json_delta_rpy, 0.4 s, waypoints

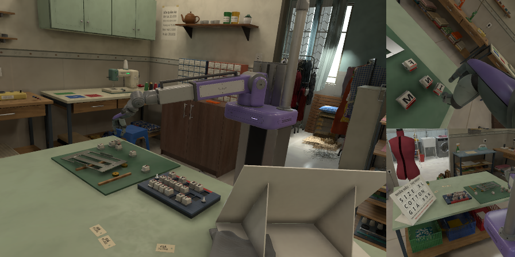R 665 -390 73, 0 0 -100, 31 -95 0, 13, tips 15 25 122, 15 70 123, 7 36 87, -8 31 78, -18 32 70. Base. Camera 1357 857 518, -68 -68 -27, -72 69 8

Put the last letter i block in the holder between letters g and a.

{"arm": {"position": {"x": 7.0, "y": 0.7, "z": -39.0}, "thumb": {"thumb_x": 0.1, "thumb_y": -0.2, "thumb_z": 0.0}, "index": {"index_x": -0.1, "index_y": 0.1, "index_z": 0.0}, "middle": {"middle_x": -0.1, "middle_y": 0.1, "middle_z": 0.1}, "ring": {"ring_x": 0.0, "ring_y": 0.1, "ring_z": -0.9}, "little": {"little_x": 0.2, "little_y": 0.1, "little_z": 0.3}}, "base": {"forward": -0.2, "left": 0.0, "turn_left": 0.0}}
